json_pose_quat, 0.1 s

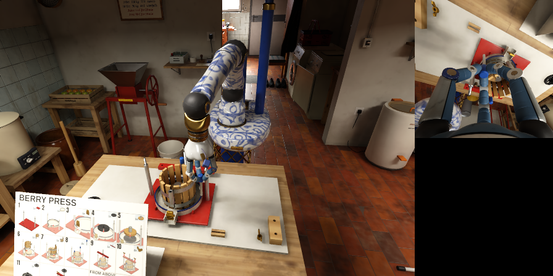R 614 -71 1045, 1 0 -100, -11 -99 0, 12, tips 0 -14 146, 11 6 146, -13 7 146. Base. Camera 1187 55 1545, -84 -14 -52, -15 99 -3
{"arm": {"position": [0.614, -0.071, 1.045], "rotation": [0.000, 0.999, -0.054, 0.004], "gripper": 0.012, "thumb": [0.000, -0.014, 0.146], "index": [0.011, 0.006, 0.146], "middle": [-0.013, 0.007, 0.146]}, "base": [0.000, 0.000, 0.000]}

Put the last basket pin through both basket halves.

{"arm": {"position": [0.607, -0.124, 1.057], "rotation": [0.000, 0.986, -0.166, 0.002], "gripper": 0.001, "thumb": [0.000, 0.006, 0.135], "index": [-0.012, -0.008, 0.128], "middle": [0.012, -0.007, 0.129]}}
